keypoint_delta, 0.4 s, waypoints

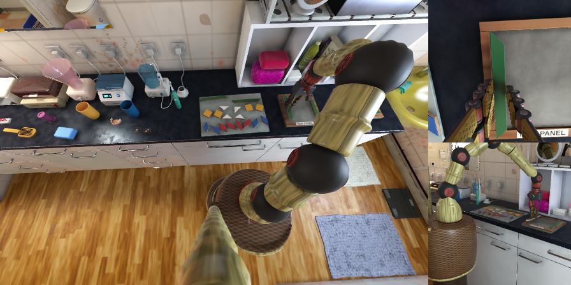R 473 753 540, 0 100 0, 100 0 6, 20. Camera 812, 0 93 36, 100 0 0

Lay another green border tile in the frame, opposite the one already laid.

R498500500505500500496500500
